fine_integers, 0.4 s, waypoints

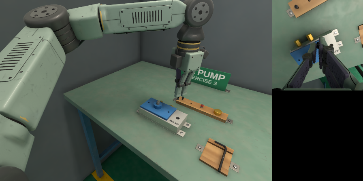R 650 -281 119, 1 0 -100, -86 -52 -1, 4. Camera 221 -183 373, 85 12 -52, 13 -99 -1
64987,-28095,11859,-27305,15442,-163,421

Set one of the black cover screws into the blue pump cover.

61788,-24994,10845,-28645,12858,-16,0
